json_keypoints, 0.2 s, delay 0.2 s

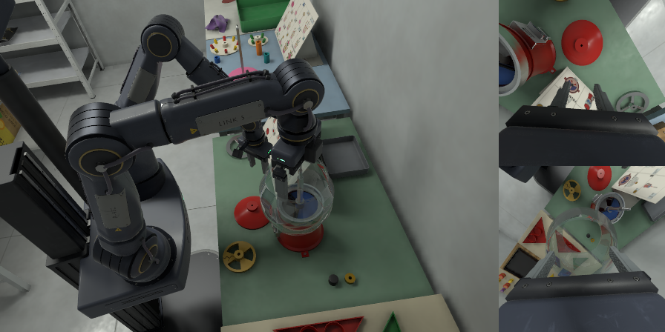R 460 -231 508, 0 0 -100, 76 65 0, 105. L 450 89 192, 2 -2 -100, -56 83 -3, 45. Base. Camera 299 -638 1050, 11 65 -75, 96 -27 -10
{"right": {"points": [460.4, -231.5, 627.5, 412.7, -271.8, 507.4, 508.2, -190.7, 507.6]}, "left": {"points": [447.7, 91.4, 311.6, 432.2, 116.1, 190.7, 468.6, 61.7, 192.6]}, "base": [0.0, 0.0, 0.000]}

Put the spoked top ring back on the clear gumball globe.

{"right": {"points": [494.2, -159.1, 665.1, 442.7, -198.2, 544.9, 546.7, -120.2, 545.3]}, "left": {"points": [448.3, 185.3, 277.8, 439.5, 214.9, 157.3, 461.5, 153.3, 158.3]}, "base": [-0.1, 0.0, 0.001]}
